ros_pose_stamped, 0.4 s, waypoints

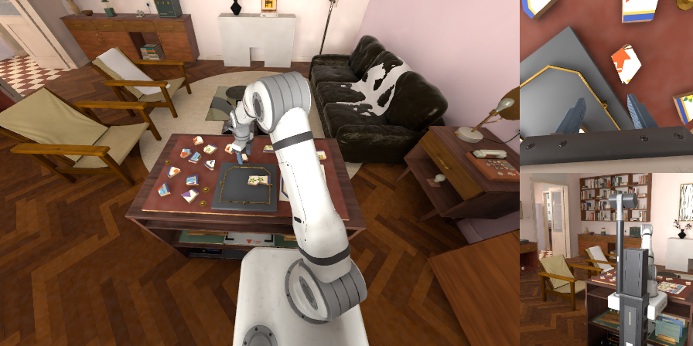R 594 261 902, 0 0 -100, 89 -45 0, 62. Base. Head 3 52. Camera -1 154 1530, 62 3 -78, 5 -100 0
pose: {position: {x: 0.5942, y: 0.2612, z: 0.9023}, orientation: {x: 0.851, y: 0.525, z: -0.001, w: 0.002}}
gripper: {position: 0.0624}
base: {forward: 0.0000, left: 0.0000, turn_left: 0.000}
head: {pan: 0.052, tilt: 0.900}

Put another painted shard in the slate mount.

pose: {position: {x: 0.6417, y: 0.2835, z: 0.8859}, orientation: {x: 0.963, y: 0.269, z: 0.002, w: 0.000}}
base: {forward: -0.0001, left: 0.0000, turn_left: 0.000}
